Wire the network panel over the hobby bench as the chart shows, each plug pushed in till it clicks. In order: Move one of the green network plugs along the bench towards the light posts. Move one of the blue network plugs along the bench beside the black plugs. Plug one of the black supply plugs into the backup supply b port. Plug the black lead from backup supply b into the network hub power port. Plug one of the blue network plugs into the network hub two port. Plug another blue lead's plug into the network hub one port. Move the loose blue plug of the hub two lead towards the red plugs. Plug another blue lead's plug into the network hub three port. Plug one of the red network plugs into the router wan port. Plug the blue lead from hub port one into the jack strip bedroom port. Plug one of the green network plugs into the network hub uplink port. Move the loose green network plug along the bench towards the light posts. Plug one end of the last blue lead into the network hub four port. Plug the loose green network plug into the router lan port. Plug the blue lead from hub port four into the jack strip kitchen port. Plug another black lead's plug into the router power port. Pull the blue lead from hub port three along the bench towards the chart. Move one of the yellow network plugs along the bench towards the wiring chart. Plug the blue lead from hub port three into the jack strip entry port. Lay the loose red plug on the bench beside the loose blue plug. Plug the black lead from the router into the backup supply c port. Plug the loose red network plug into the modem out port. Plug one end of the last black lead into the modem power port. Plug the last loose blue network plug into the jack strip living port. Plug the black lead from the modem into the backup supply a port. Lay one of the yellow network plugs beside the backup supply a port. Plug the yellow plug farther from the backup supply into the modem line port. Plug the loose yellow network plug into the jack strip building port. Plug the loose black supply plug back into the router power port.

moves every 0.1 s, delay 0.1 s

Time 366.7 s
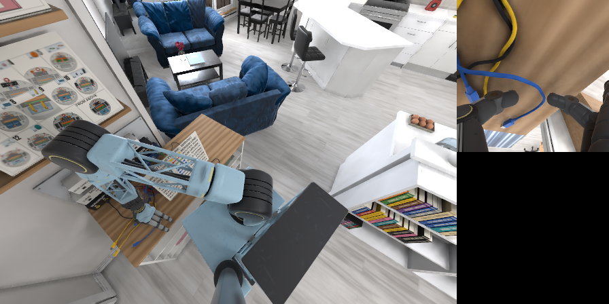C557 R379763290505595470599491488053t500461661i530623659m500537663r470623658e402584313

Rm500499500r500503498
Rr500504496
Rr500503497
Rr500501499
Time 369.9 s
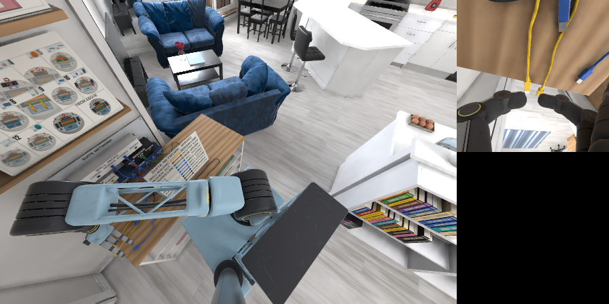C557 R330754265501596472594489467018t500478658i530624658m500519660r470624657e399595275

R496502498500501501500
hold
hold
R501500500
hold
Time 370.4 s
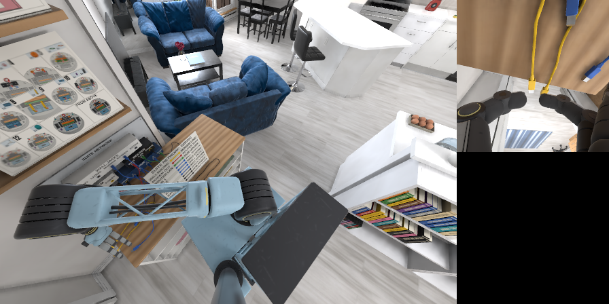C557 R329755265500596472594490466019t500478658i530624658m500520660r470625657e398596275

R501504499
R501509497
R501515496500499501500
R501518495
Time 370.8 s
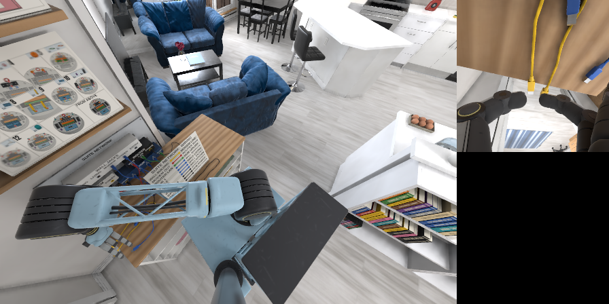C557 R329757264500596472594490467019t500478658i530624658m500520660r470625657e398599274

R501518496
R501517497
R500512499
R500507500
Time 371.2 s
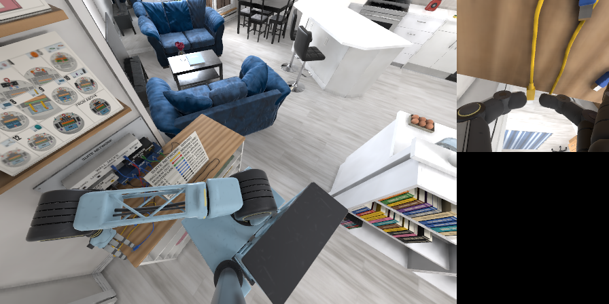C557 R329765262500596472594491467019t500478658i530624658m500520660r470625657e397605274

R501503501
hold
R500500500
hold
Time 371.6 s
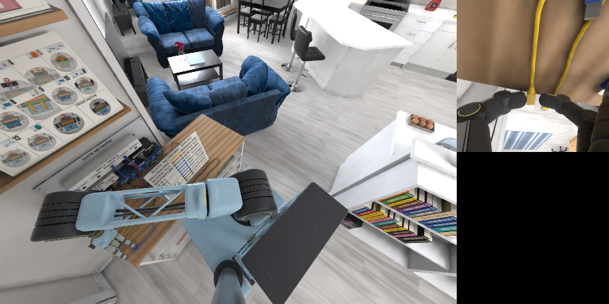C557 R329766262500596472594490467019t500478658i530624658m500520660r470625657e397606274

hold
hold
R500501500t500504500m500497500
R500502499t500506500m500495500
hold
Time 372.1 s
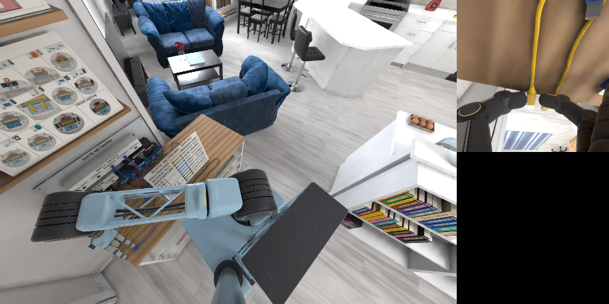C557 R329767262500596472594490467014t500480658i530625657m500518660r470625657e396606274

R500500500t500504500m500495500
Rt500500499m500498499r500499501
Rt500502497i500497503m500493496r500495505
Rt500505496i500493506m500490494r500493506
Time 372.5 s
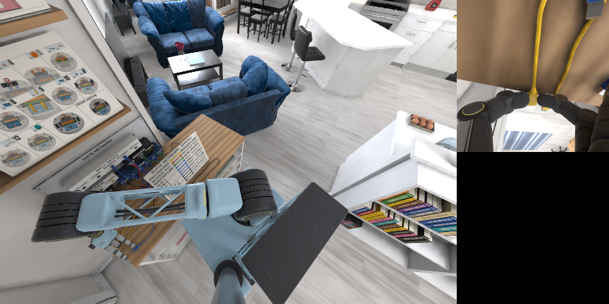C557 R329767262500596472594490467011t500482658i530624657m500516660r470624658e396606274

R500499500i500490508m500490494r500493506
Rt500506497m500489495r500492506
R500499499r500492506
Ri500492506r500492506
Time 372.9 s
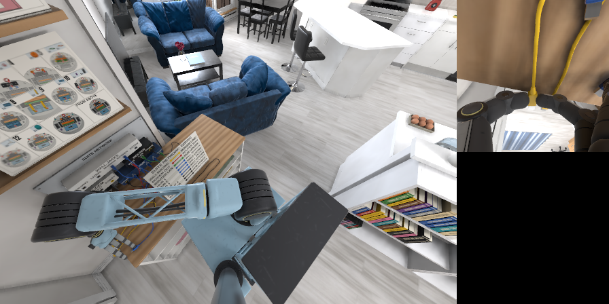C557 R329766262501596472594490467009t500482657i530619662m500515659r470614666e396606273

R500501499t500507497m500490495r500492505
Ri500492506r500492505
hold
R500500500500500502500r500493504
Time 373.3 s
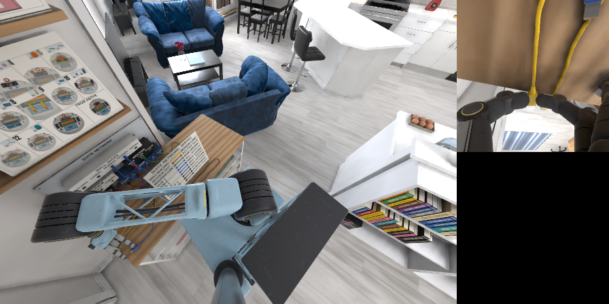C557 R329766262501596472594489468009t500482657i530617663m500515659r470605672e396606273

R502496501i500492506
R506491503
R513485506500500502500i500492505r500497501
R521481510499500502500i500493505e504468517
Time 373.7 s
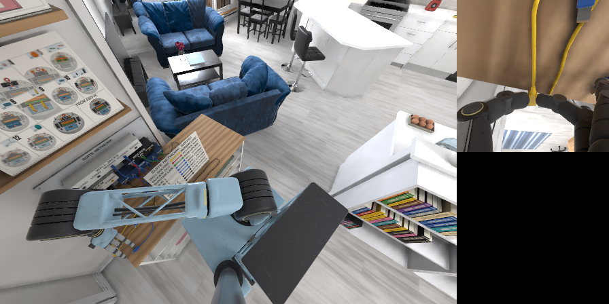C557 R332762264500596472594491468009t500482657i530609669m500515659r470599675e397600275

R530479514499499501500i500493504r500497501e505464523
R537480517498499500500r500496501e507464526
R541481518498498500500i500499500e508466528
R543484518498498500500i500498501r500498501e508471531
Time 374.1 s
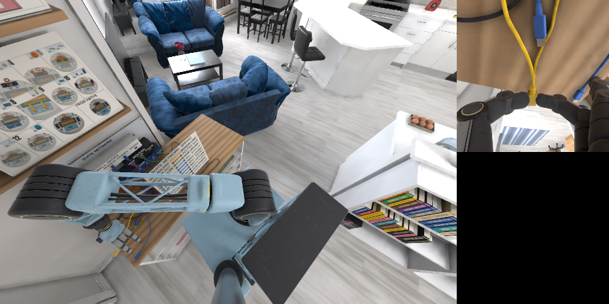C557 R347754270498595470595492469009t500482657i530602673m500515659r470595676e400584286

R544486519498499499500i500497502e509474534
R545489520498499499500
R544491521497498499500
R544493521i500500499
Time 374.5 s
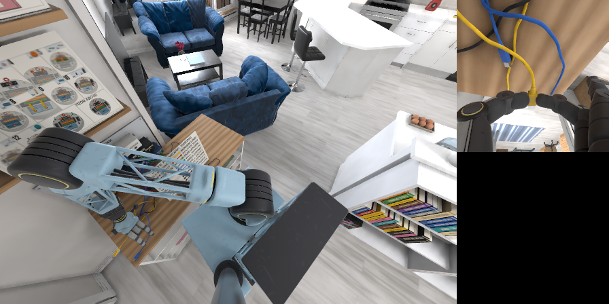C557 R366749278499595467596492472009t500482657i530600675m500515659r470594676e405574303

R544495522497499498500
R544496522i500500499
R544498524497499498500i500496502
R543500525e514499549
